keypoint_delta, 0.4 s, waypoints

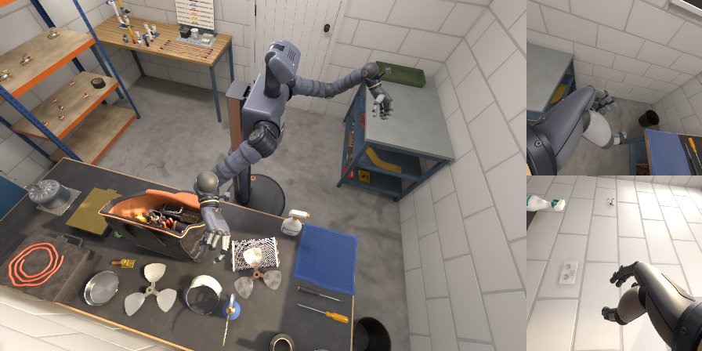R -126 686 158, -33 48 -81, 79 -33 -52, 50, tips 15 14 124, 23 79 126, 6 79 126, -10 40 66, -22 39 59. L 622 712 836, -12 65 -75, -98 -22 -3, 49, tips 15 -15 124, 21 -79 125, 4 -79 126, -12 -80 122, -27 -82 109. Base. Camera 1250, 4 84 54, 100 -5 0

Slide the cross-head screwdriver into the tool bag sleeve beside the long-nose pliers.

R498500501499500499499500499t500500500i500500500r500500500l501500500 L497499501497498500506500500t500500500i500499500m500500500r500500500l500500500 B396500499
